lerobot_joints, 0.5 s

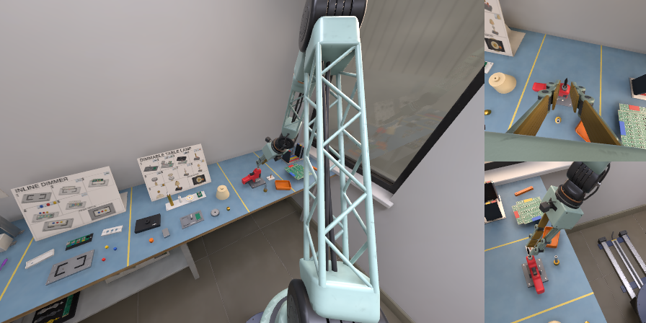R joints 34 42 118 112 22 35, 785 -361 205, 58 4 -82, 6 -100 0, 28. Torso joints 221. Camera 57 169 866, 71 -38 -59, -47 -88 0
{"j1.pos": 33.6, "j2.pos": 41.5, "j3.pos": 117.7, "j4.pos": 111.8, "j5.pos": 22.1, "j6.pos": 35.2, "grip.pos": 16, "t1.pos": 220.8}

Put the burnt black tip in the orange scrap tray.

{"j1.pos": 32.8, "j2.pos": 42.6, "j3.pos": 116.1, "j4.pos": 112.9, "j5.pos": 21.9, "j6.pos": 35.1, "grip.pos": 16, "t1.pos": 220.8}
